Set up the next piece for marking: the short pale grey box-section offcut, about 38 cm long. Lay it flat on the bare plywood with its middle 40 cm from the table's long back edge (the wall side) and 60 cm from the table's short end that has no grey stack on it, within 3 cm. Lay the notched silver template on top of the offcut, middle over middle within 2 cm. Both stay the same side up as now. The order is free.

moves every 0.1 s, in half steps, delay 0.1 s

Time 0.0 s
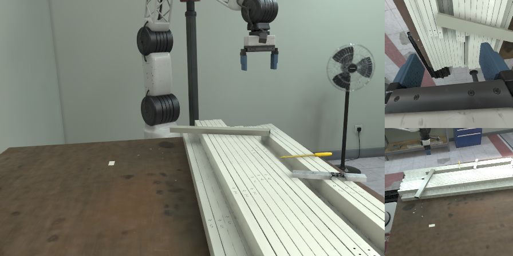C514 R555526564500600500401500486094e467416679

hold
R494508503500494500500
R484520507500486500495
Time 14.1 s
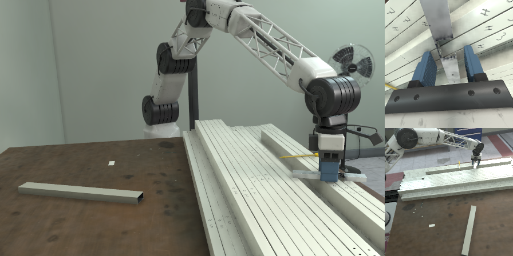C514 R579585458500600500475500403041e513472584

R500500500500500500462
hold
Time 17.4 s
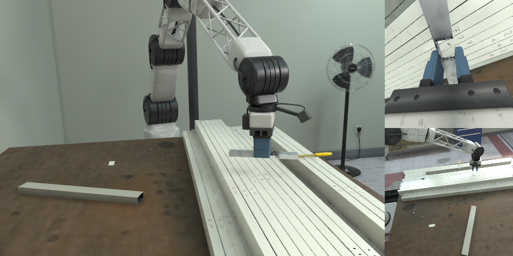C514 R537573465501600500474500403023e489453597

R387510522
R387508522
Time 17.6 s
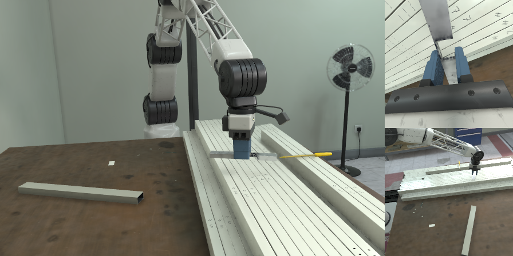C514 R525574467501600500475500403023e484450599

R385510521
R385508521
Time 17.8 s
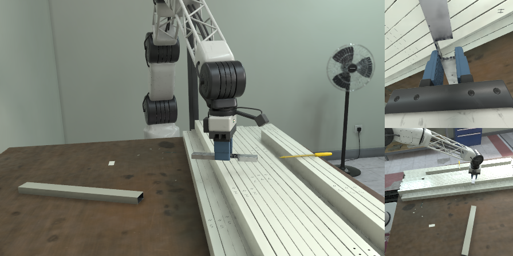C514 R514575469501600500475500403023e478448601

R385510521
R388508521
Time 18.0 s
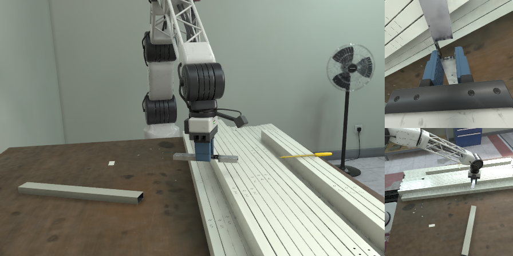C514 R501576471501600500475500403023e473446603

R387510522
R385508521
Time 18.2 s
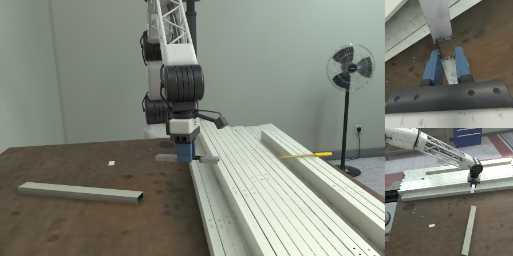C514 R490577473501600500475500403023e468445605

R385508521
R387510522
